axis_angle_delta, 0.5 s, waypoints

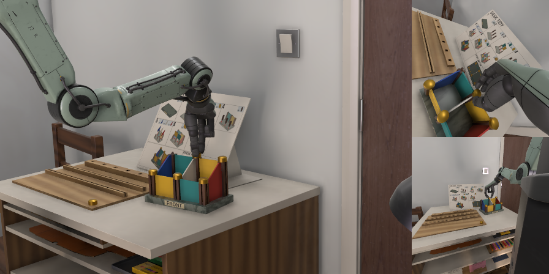R 528 363 146, -1 -1 -100, 17 99 -1, 22, tips 20 35 149, 30 76 149, 8 77 149, -13 48 79. Base. Camera 451 -1491 581, 6 98 -21, 100 -6 -4

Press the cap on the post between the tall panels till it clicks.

position: 0.0 -0.1 0.4; rotation: -0.57 0.81 0.15 0.1; gripper: 1.1; thumb: 0.0 0.6 0.0; index: 0.0 -0.6 0.0; middle: 0.0 -0.7 0.0; ring: 0.0 0.0 0.1
base: 0.0 0.0 0.0
